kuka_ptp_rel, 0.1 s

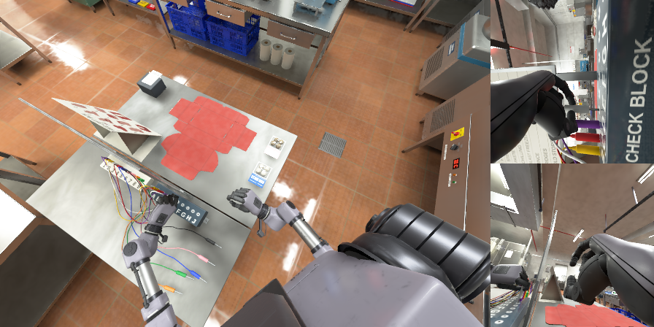R joints -33 -3 106 137 -45 -118, 333 -34 175, 73 63 -28, 44 -10 89, 8, tips 15 30 108, 22 63 109, 5 43 74, -11 40 66, -27 38 60. L joints -2 16 90 101 -48 -145, 518 184 105, 88 -24 -41, 7 92 -38, 1, tips 13 -35 108, 22 -56 110, 5 -45 62, -12 -43 56, -28 -41 51. Torso joints 577. Base. Head -34 69. Camera 206 -32 861, 30 -20 -93, -57 -82 0

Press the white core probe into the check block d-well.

R: GRIP(8.2)
L: PTP_REL {A1 0.08, A2 -0.04, A3 -0.43, A4 0.27, A5 -0.09, A6 -0.46}
L: GRIP(0.0)
